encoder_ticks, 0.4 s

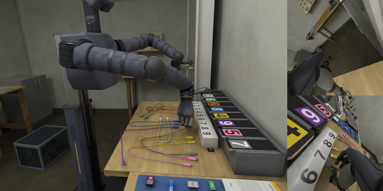R joints 80 1 -110 68 -105 102 -22, 524 -52 24, -3 0 -100, 4 -100 0, 6, tips 18 32 107, 18 62 107, 7 43 70, -10 40 65, -21 39 59. L joints 112 63 -130 111 -95 105 -28, 389 413 145, -18 -7 -98, 34 -94 0, 71, tips 15 12 123, 15 -104 124, 6 -43 74, -10 -40 67, -21 -39 60. Torso joints 704. Base. Camera 534 -877 432, -26 93 -28, 97 25 -5
2953,2055,796,2822,855,3214,1799,6,18,32,107,18,62,107,7,43,70,-10,40,65,-21,39,59,3324,2761,569,3316,972,3248,1726,71,15,12,123,15,-104,124,6,-43,74,-10,-40,67,-21,-39,60,704,0,0,2048

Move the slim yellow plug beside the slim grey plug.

2997,2118,804,2896,899,3257,1684,7,18,31,107,18,63,108,7,43,74,-10,40,66,-21,39,59,3325,2760,570,3316,973,3248,1727,72,15,12,123,16,-106,124,6,-43,74,-10,-39,67,-21,-39,59,704,0,0,2048
